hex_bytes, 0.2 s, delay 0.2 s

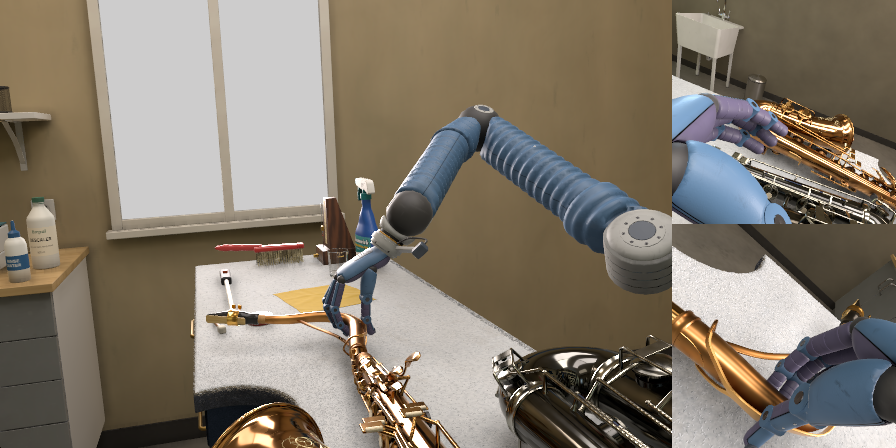R 26 368 1051, -4 100 -4, -99 -4 -11, 31, tips 14 20 145, 22 65 143, 6 65 143, -10 73 138. L 523 68 514, -69 49 54, 64 4 77, 116, tips 15 27 139, 23 -111 142, 6 -111 142, -11 -111 137. Camera 415, -1 16 99, 100 5 0

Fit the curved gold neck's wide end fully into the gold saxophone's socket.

8327FB7F9800800800DDB800800800800800800800800800800800800800800800800800800000800800800800800800800800800800800800
